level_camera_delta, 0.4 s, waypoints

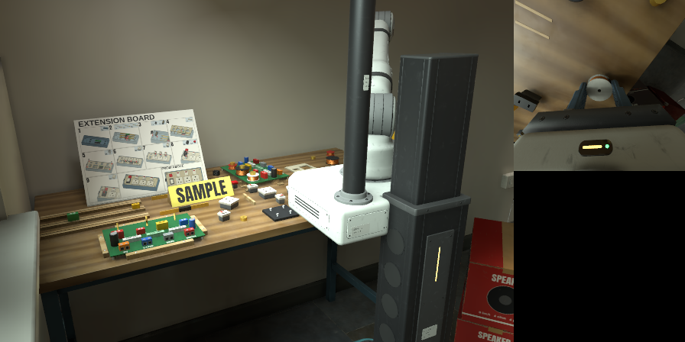R 444 519 1670, 0 100 -1, 56 1 83, 45. Base. Camera 544, -1 31 95, 100 2 0

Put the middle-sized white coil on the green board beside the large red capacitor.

R486444496500500500490 B500500500
